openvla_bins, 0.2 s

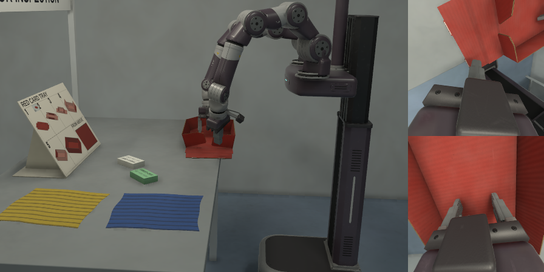R 22 -7 2189, -2 100 1, -100 -2 3, 70. L 55 17 1888, 1 77 63, 56 -53 64, 0. Base. Camera 580, 1 -97 -26

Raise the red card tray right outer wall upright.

128 128 128 128 128 128 190 135 134 121 133 109 113 0 128 128 128
